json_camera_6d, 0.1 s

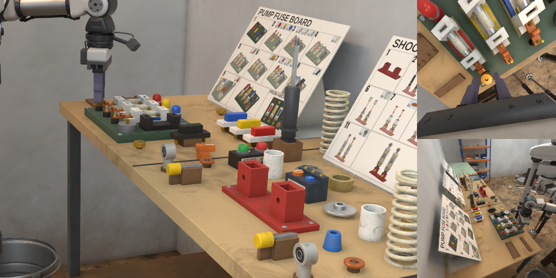R -268 -107 1706, -6 96 27, 3 27 -96, 33. Base. Camera 1208, 6 -96 -28
{"arm": {"position": [-0.268, -0.107, 1.706], "rotation": [0.998, 0.049, 0.045, 0.030, 0.273, -0.962], "gripper": 0.033}, "base": [0.000, 0.000, 0.000]}

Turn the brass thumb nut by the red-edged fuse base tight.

{"arm": {"position": [-0.269, -0.107, 1.706], "rotation": [0.996, 0.040, 0.079, 0.065, 0.274, -0.960], "gripper": 0.033}, "base": [0.000, 0.000, 0.000]}
